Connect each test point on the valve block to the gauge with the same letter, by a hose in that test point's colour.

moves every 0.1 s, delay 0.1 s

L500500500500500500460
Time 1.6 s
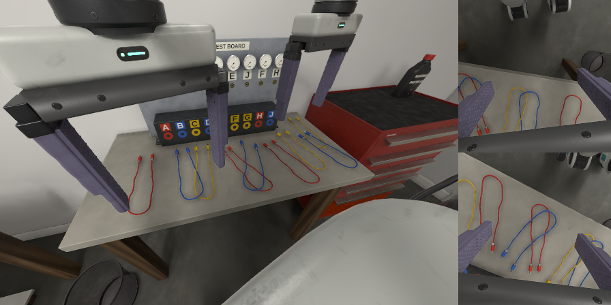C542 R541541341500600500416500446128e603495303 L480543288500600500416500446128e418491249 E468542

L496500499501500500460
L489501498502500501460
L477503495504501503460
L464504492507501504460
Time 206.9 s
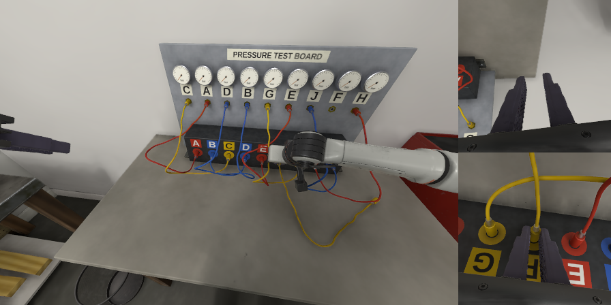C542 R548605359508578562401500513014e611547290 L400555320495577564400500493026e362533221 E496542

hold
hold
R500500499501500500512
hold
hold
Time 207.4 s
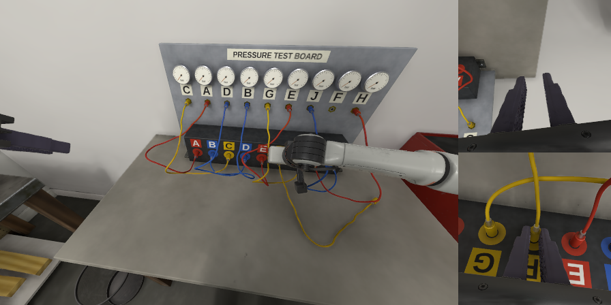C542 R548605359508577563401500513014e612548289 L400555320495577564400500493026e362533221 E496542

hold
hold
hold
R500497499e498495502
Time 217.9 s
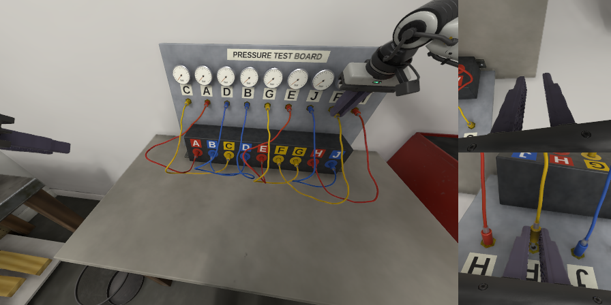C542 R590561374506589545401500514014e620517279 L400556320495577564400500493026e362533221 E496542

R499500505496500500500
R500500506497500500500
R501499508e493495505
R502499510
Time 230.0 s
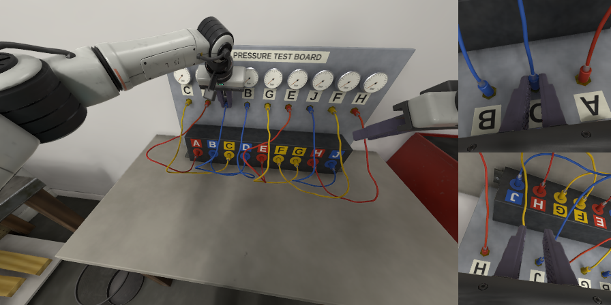C542 R584555335495576564400500493026e637533244 L496560391507579561401499512014e438517299 E496542

hold
hold
L501500513
L501500508
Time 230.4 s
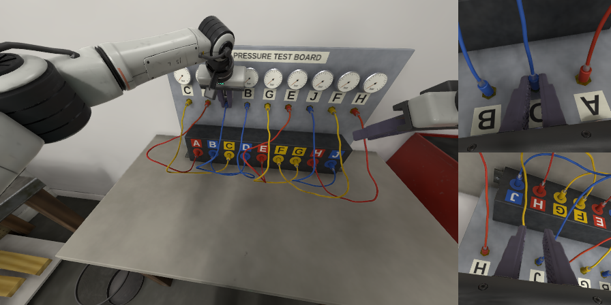C542 R584555335495576564400500493026e637533244 L496560392507579560401499512014e439518299 E496542

L500500503
L500500500
L500500500
hold
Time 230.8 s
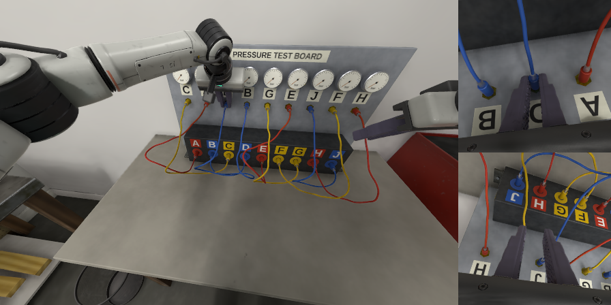C542 R584556335495577564400500492026e637533243 L496560390507577563401499512014e435517298 E496542

hold
L500500499501500500512
hold
L500500499
hold
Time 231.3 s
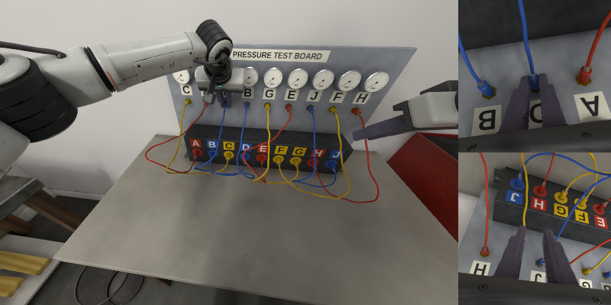C542 R584556335495577564400500493026e637533243 L496560390507577564401499512014e434517298 E496542

hold
L499496496
L498491489
L495484478
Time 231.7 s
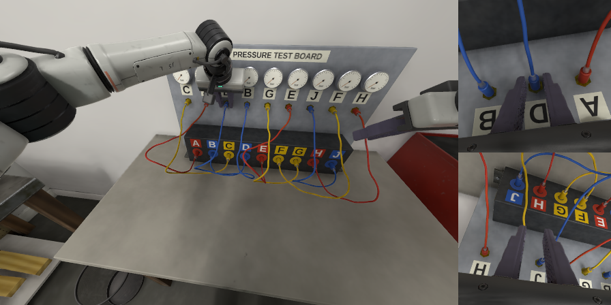C542 R584556335495577564400500493026e637533243 L496560389507577564401499512026e434517298 E496542

L489480469
L477482465499499500500
L465489464499497500500
L457496467499497500500
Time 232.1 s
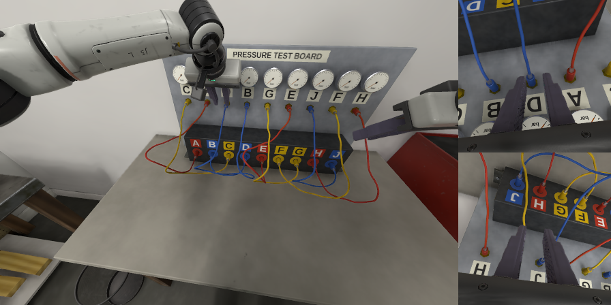C542 R584556335495577564400499492026e637533243 L490552377507576564401499512026e422511294 E496542

L453500470499497500500
L452502471499497500500
L452502472499497500500
L452502472499497500500
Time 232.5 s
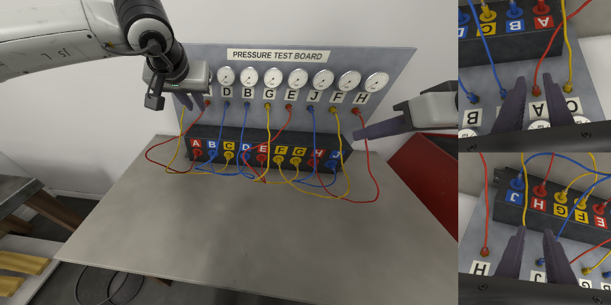C542 R584556335495577564400499492026e637533243 L471551363505576565400500507026e402510285 E496542

L452502471499496500500
L452502471499496500500
L451502472499497500500
L451502472499497500500
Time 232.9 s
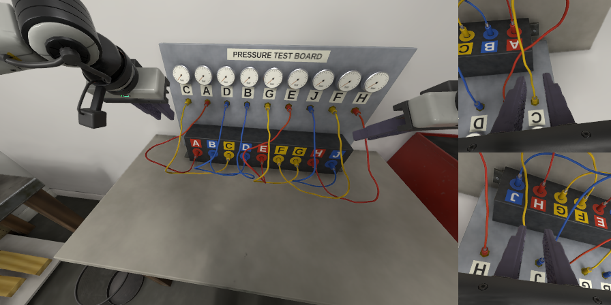C542 R584556335495577564400499492026e637533243 L450552351502576565400500502026e384513272 E496542

L452502472499497501500e470510458
L453503472499497501500
L453503472499497500500
L452503472499497500500
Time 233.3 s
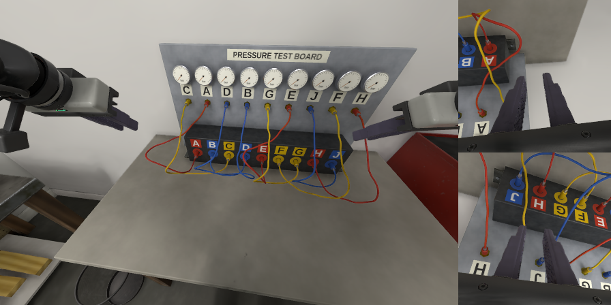C542 R584556335495577564400499492026e637533243 L429553338499576565400500498026e370519253 E496542

L453503472499497500500
L456504473499497500500
L460503476
L470503483499498501500
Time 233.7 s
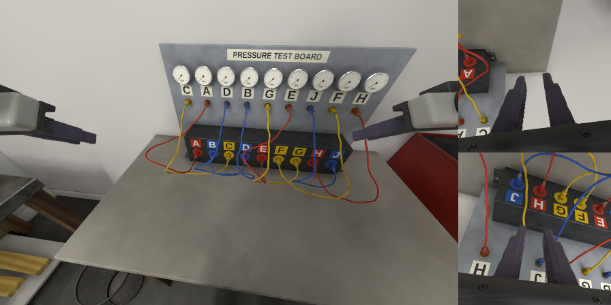C542 R584556335495577564400499492026e637533243 L409554326497576564400500494026e363529231 E496542

L481502490
L491501495500499500500
hold
hold
